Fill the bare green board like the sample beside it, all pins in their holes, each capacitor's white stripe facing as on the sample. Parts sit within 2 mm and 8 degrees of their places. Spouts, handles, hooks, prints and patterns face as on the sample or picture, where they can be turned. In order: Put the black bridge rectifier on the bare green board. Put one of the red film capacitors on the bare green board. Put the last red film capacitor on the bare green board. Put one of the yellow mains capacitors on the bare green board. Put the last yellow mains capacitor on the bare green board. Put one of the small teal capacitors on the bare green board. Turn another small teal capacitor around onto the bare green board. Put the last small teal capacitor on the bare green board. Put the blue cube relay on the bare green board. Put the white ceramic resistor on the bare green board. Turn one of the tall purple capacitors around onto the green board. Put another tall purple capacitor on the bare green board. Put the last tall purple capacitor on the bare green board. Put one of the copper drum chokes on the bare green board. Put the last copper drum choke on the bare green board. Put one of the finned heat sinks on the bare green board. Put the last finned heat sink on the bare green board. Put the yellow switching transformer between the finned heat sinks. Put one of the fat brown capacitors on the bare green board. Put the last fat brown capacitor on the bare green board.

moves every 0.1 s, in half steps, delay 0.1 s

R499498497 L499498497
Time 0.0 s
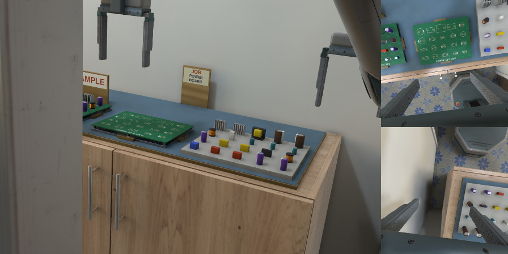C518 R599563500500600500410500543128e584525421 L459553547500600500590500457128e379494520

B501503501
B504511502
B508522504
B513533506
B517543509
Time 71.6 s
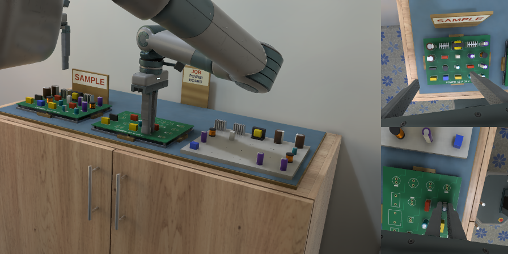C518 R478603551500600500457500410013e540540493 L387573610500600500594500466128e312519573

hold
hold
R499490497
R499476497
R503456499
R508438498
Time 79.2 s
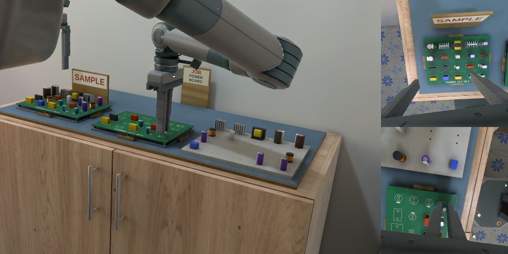C518 R489600545500600500457500410013e548535485 L387573610500600500594500466128e312519573

hold
hold
hold
R504500497
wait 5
R499502497
R499504497
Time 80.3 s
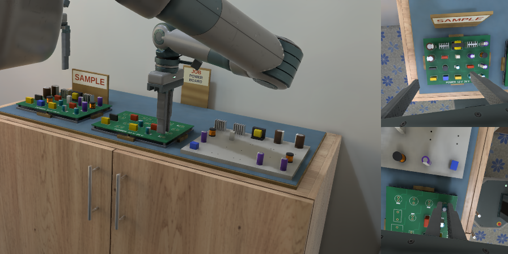C518 R489600545500600500457500410013e549535485 L387573610500600500594500466128e312519573

R499508497
R499512497
R499514497
R499514497
R499512497
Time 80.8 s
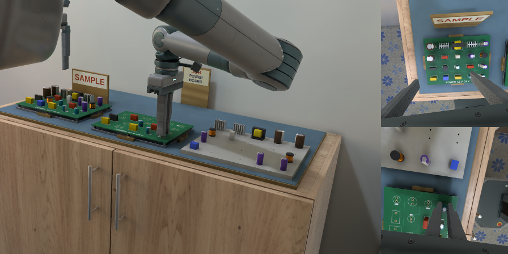C518 R489602545500600500457500410013e548536485 L387573610500600500594500466128e312519573

hold
hold
R501498498
hold
hold
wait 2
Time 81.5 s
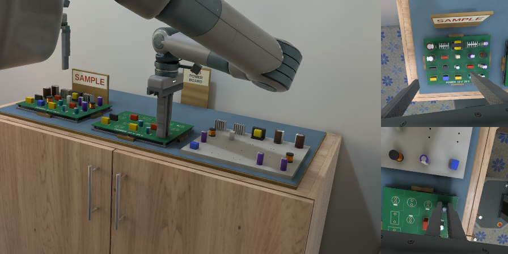C518 R489603545500600500457500410013e548536484 L387573610500600500594500466128e312520573

R499498497500500500516
hold
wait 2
R498492499
R498480499
R501460498
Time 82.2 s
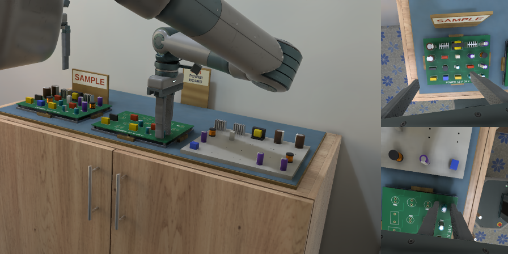C518 R489603545500600500457500410029e548536484 L387573610500600500594500466128e312519573

R505440496
R524436486500502500500
R550446471500504500500
R577466456500508500500
R594484442500512500500
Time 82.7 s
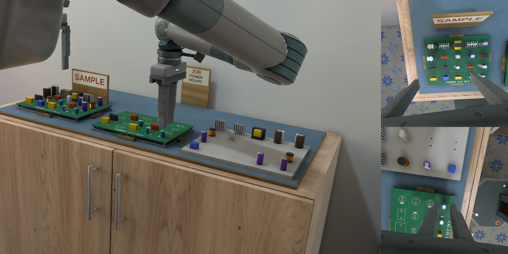C518 R493593543500600500456500410029e553531481 L387573610500600500594500466128e312519573

R598506442500514500500
R593528444500512500500
R574550456500508500500
R548562471
R524560486500502500500
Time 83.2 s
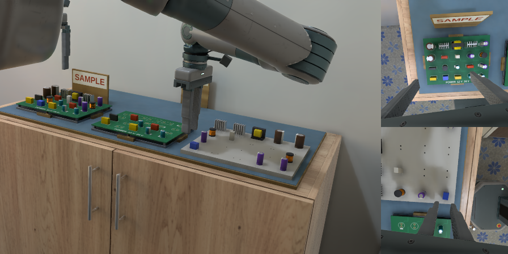C518 R509596534500600500450500413029e560528466 L387572610500600500594500466128e312519573

R508550493
R502532496
hold
hold
hold
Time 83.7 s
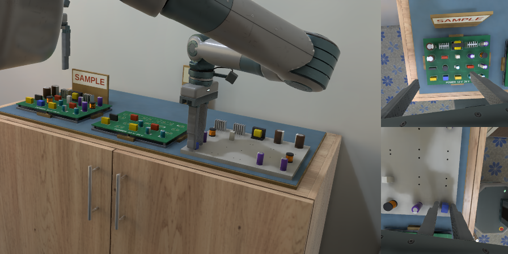C518 R512605532500600500449500414029e560530462 L387573610500600500594500466128e312519573

R498500499
hold
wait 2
R499498497500500500483
hold
hold
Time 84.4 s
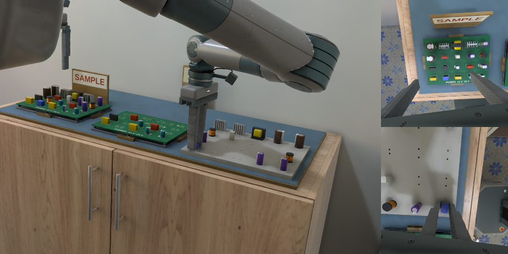C518 R512605532500600500449500414015e560531462 L387573610500600500594500466128e312519573

hold
R500496500
R500484500500500500496
R498466499
R495446502
R485432506
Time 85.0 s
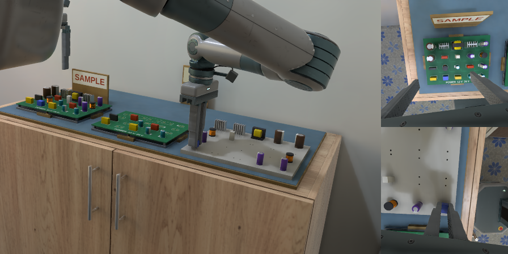C518 R512603532500600500449499414015e560530463 L387573610500600500594500466128e312519573

R457434520
R425444536500498500500
R400462550500496500500
R384476557500494500500
R379488559500492500500e434524619
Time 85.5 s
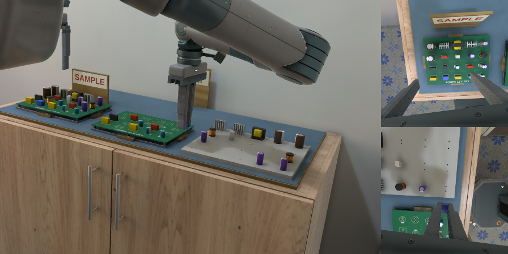C518 R499592539500600500451500413015e556530476 L387573610500600500594500466128e312519573

R378494560500492500500
R378496560500492500500
R378498560502494501500
R378498560502494501500
R379502559502494501500
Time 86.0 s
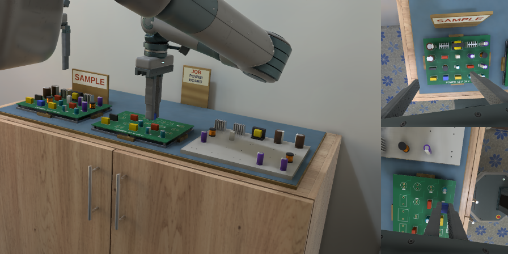C518 R478591550500600499454499411015e544533494 L387573610500600500594500466128e312520573

R384506557
R391514552500496500500
R419528540
R445540525
R473542512
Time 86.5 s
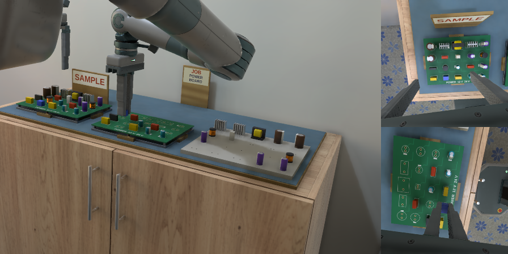C518 R458594560500600499457499410015e527537510 L387573610500600500594500466128e312520573

R489536503
hold
R499512497
hold
hold
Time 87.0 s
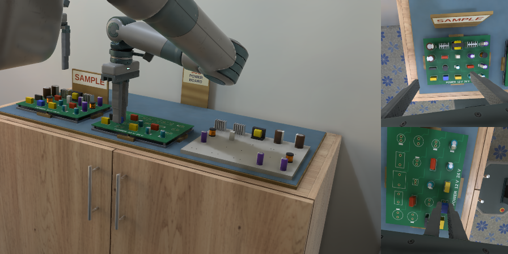C518 R455600561500600499457499410015e523540511 L387573610500600500594500466128e312520573

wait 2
R504500497
R504502497
R504506497
R502510496
R501512498
R501514498
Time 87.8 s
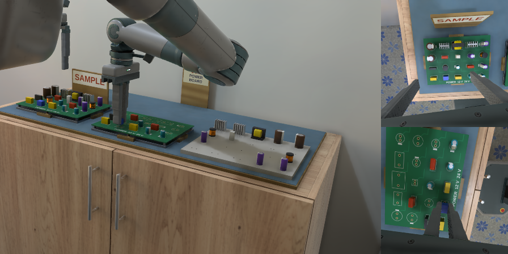C518 R456601561500600499457499410015e523541510 L387573610500600500594500466128e312520573

R501512498
hold
R501504498
hold
hold
R501502498501500498510
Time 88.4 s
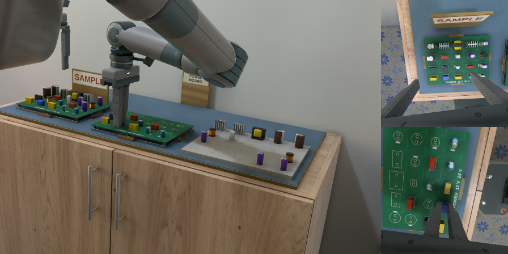C518 R456603561500600500457499410015e523542510 L387573610500600500594500466128e312520573

R501502498501500498509
hold
hold
R500494496
R500482496
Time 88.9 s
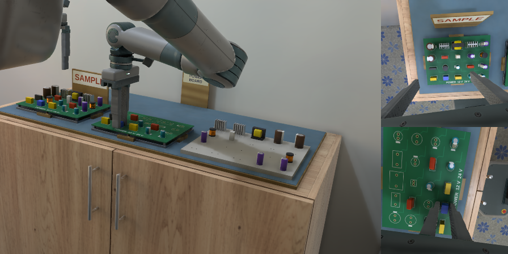C518 R456604561500600500457500410024e523542510 L387573610500600500594500466128e312520573

R502464496
R504442497
R513426498
R543422496
R577426492
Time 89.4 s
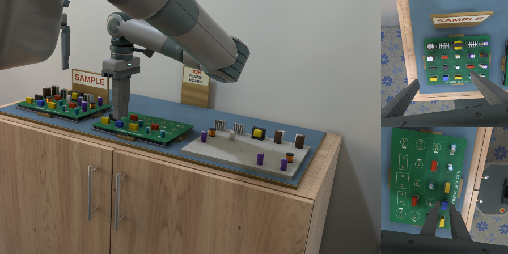C518 R457595561500600500457500410024e524539511 L387573610500600500594500466128e312520573

R615442490
R639460488
R652478486
R658488487
R659494485
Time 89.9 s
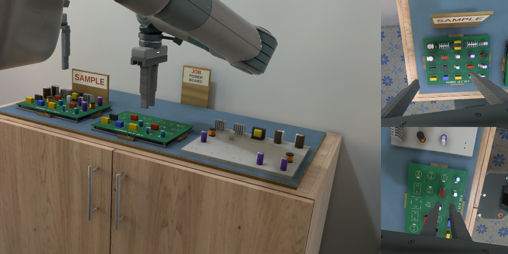C518 R482586559500600500457500410024e541530500 L387573610500600500594500466128e312520573

R661496486500500500500
R659498485
R661498486
R661500486
R661502486e546468429
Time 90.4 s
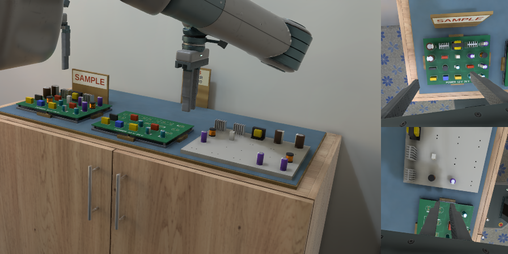C518 R512586557500600500457500410024e554525484 L387573610500600500594500466128e312520573

R658508487e539470437
R649520486
R615546490
R576570491
R539580496
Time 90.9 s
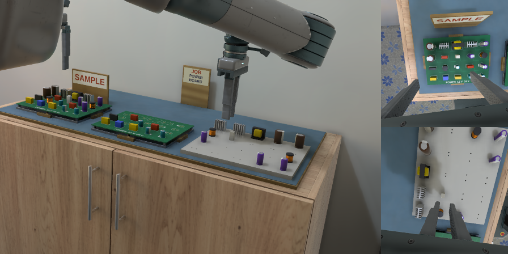C518 R538592556499600500457499410024e560522473 L388572610500600500594500466128e312520573

R515576497
R504560497
R499542497
hold
hold
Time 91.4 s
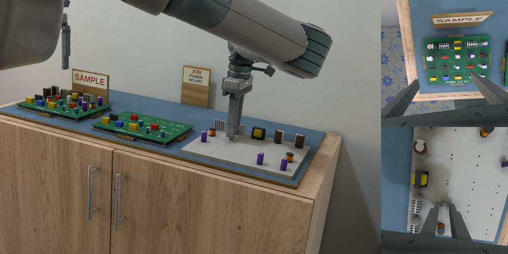C518 R540603555500600500457500410024e558526473 L388573610500600500594500466128e312520573

R499502497
hold
hold
hold
R498498499500500500484
hold
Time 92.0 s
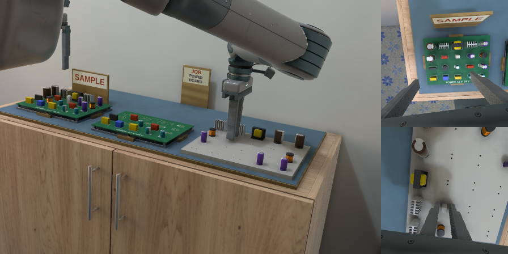C518 R540604555500600500457500410024e558527472 L388573610500600500594500466128e312520573

hold
hold
R499494497
R499482497
R498466499
R496444500
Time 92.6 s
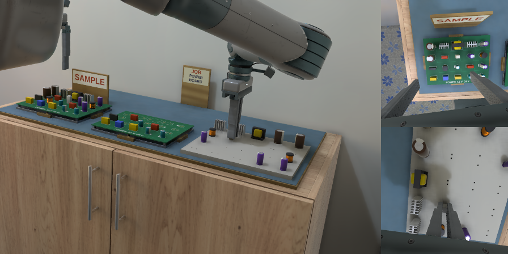C518 R540602555500600500457500410010e559526472 L388573610500600500594500466128e312520573

R482432504
R449432513
R413446525
R383464534
R369478539e458510580
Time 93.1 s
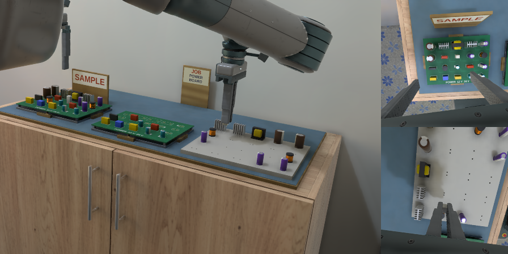C518 R530592559500600500457500410010e558524478 L388572610500600500594500466128e312520573

R361488540
R360492539
R357496540
R357498540
R359500541
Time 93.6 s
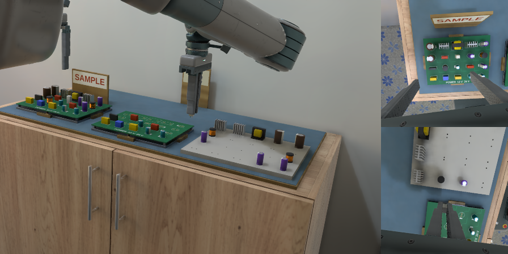C518 R504590566500600500457500410010e547527493 L387573610500600500594500466128e312519573

R361504540
R368508537
R381516533
R410530523
R439540515
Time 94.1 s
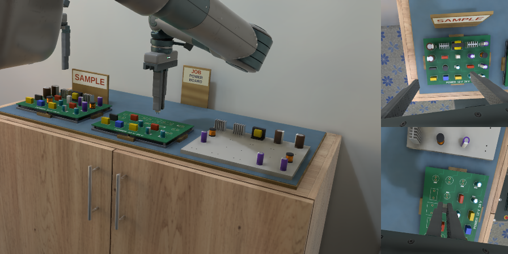C518 R480593574500600499457500410010e533532508 L387573610500600500594500466128e312519573

R467540507
R487532502
R496520500
hold
hold
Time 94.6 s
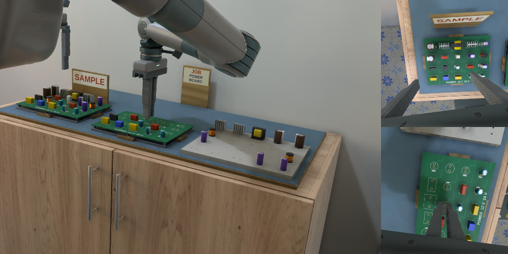C518 R476599575500600500457500410010e529535509 L387573610500600500594500466128e312519573

hold
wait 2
R502502496
R502504496
R502510496
R502512496
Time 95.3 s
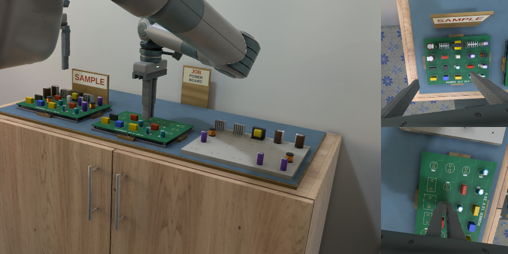C518 R476600575500600500457500410010e529535509 L387573610500600500594500466128e312519573

R501514498
R501514498
R501510498
hold
hold
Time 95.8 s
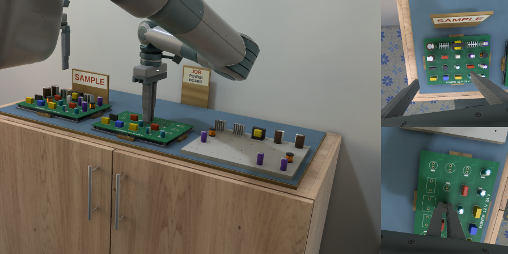C518 R476602575500600500457500410010e529537508 L387573610500600500594500466128e312519573

R501502498500500500520
hold
hold
hold
R499492497
R499480497
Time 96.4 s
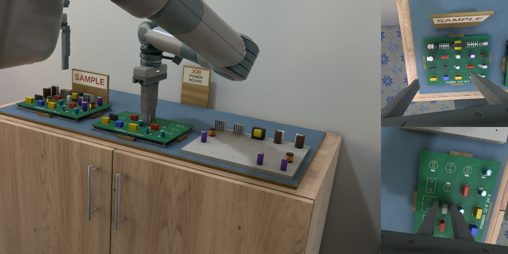C518 R476603575500600500457500410030e529537508 L387573610500600500594500466128e312519573

R502466496
R506456494
R512454491500504500500
R522460485500512500500
R533470477500528500500e528486483
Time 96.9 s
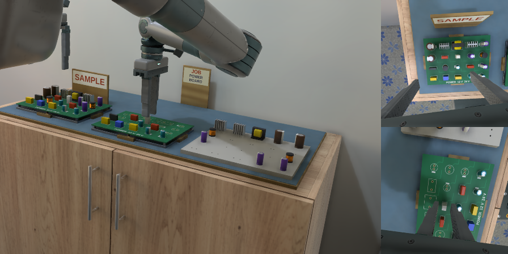C518 R477596574500600500456500410030e530534508 L387573610500600500594500466128e312519573

R541480472500548500500
R544486470500572500500
R545490468500594500500
R547492469500612500500
R548496467500622500500
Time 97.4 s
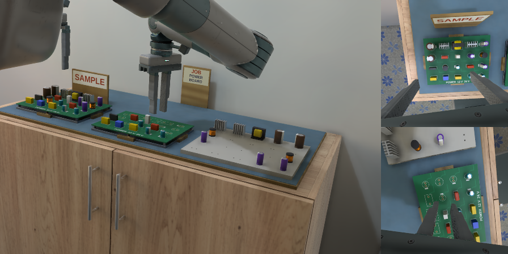C518 R485593569500600500420500440030e537535502 L387573610500600500594500466128e312519573

R548496467500628500500
R548498467500628500500e524512461
R547496469500630500500e527500463
R547496469500630500500e526500464
R545498468500630500500e521508461
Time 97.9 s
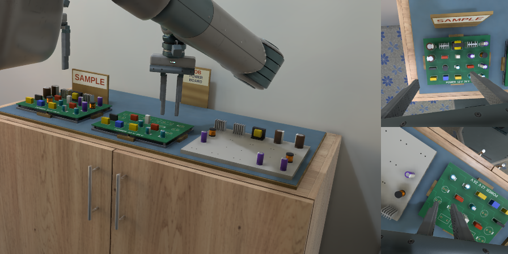C518 R494592563500600500402500520030e542537493 L387572610500600500594500466128e312519573

R546500466500628500500e527498463
R548500467500628500500e526498462
R547498469500630500500e524500461
R545500468499630502500
R545500468500630500500e519506461
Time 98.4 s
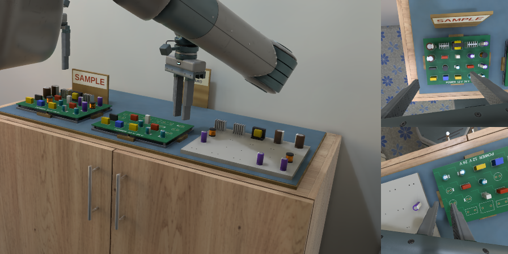C518 R503593557500600500450500587030e547538485 L387572610500600500594500466128e312519573

R547502469500628500500e524496461
R547502469500622500500e521496461
R545504468500610500500e518502460
R545508468500592500500
R545510468500570500500
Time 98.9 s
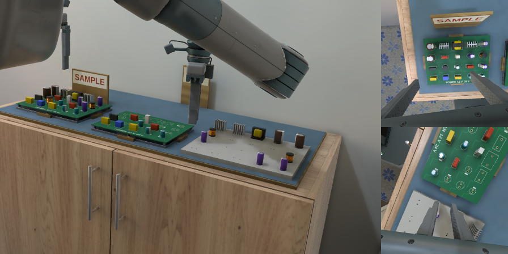C518 R512594552500600500525500597030e551538477 L387573610500600500594500466128e312519573

R543516471
R537524475500522500500
R527534480
R517540486
R507538492
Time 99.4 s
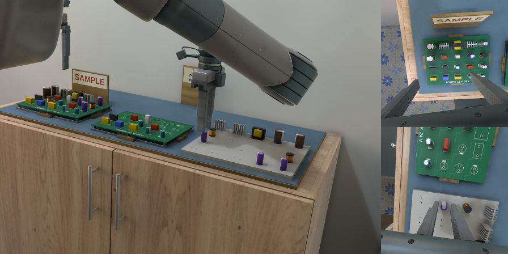C518 R518598548500600500543500590030e553539471 L387573610500600500594500466128e312519573

R503532495
hold
hold
hold
R498500499
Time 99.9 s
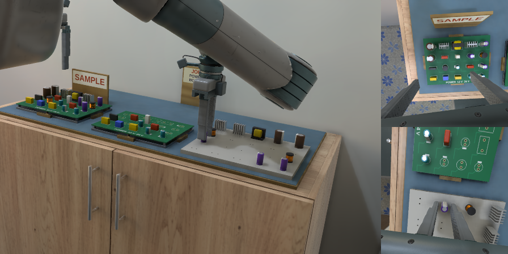C518 R519603547500600500543500590030e552541469 L387573610500600500594500466128e312519573

hold
hold
hold
R499498497500500500482
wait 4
R500488500
R500476500
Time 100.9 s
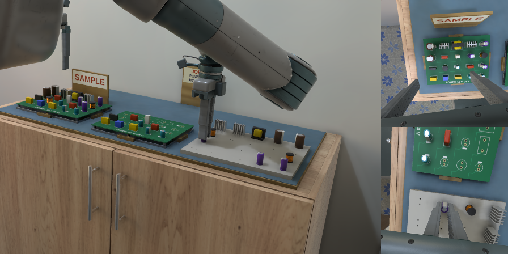C518 R519603547500600500543500590016e552542469 L387573610500600500594500466128e312519573

R500464500
R499458497
R496456500500498500500
R492458502500494500500
R484462507500482500500
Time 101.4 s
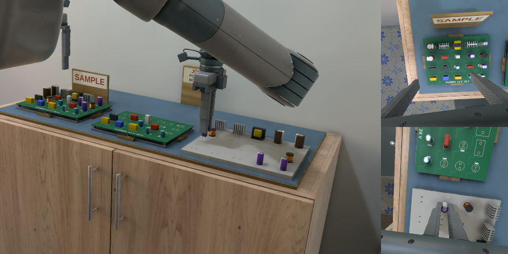C518 R519597547500600500543500590016e553539470 L387573610500600500594500466128e312519573

R480466512500468500500
R474472518500448500500
R469476519500428500500
R466484520500406500500e496478541
R465486522500388500500e496474541
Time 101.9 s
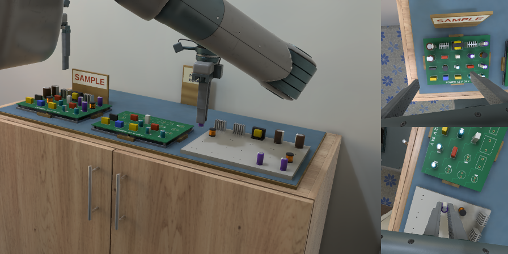C518 R515591550500600500515500599016e552536476 L387573610500600500594500466128e312519573

R465490522500376500500e496474541
R464490524500370500500e493474542
R464492524500368500500
R464494524500368500500
R465496522500368500500
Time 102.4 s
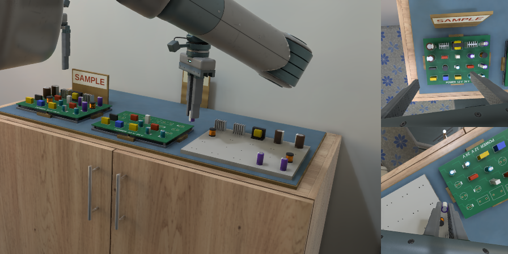C518 R508590555500600500438500579016e551531483 L387573610500600500594500466128e312519573

R465496522502368501500
R463498521502366501500
R462496523500366500500
R463498521500366500500
R464498524500366500500
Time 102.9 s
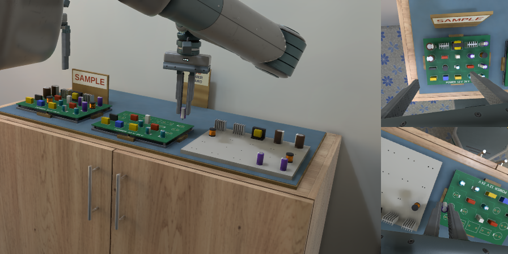C518 R502589559500600500401500512016e550529489 L387573610500600500594500466128e312519573

R465500522500370500500e484476541
R465500522500374500500
R465502522502386501500
R464502524502400501500
R465506522502422501500
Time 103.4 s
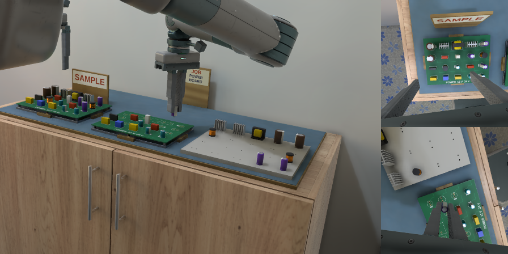C518 R495590564500600500425500434016e547525496 L387573610500600500594500466128e312520573

R465506522500442500500
R468510521500462500500
R469514519
R475524516
R484532509
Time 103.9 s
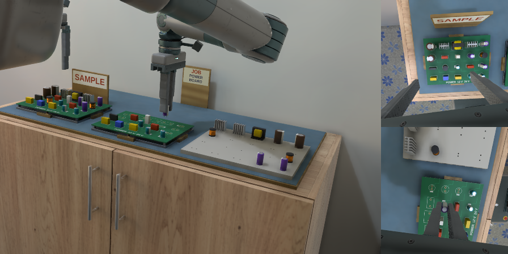C518 R488592569500600500457499410016e541525503 L387573610500600500594500466128e312520573

R491534504
R496530500
R498520499
R501510498
hold
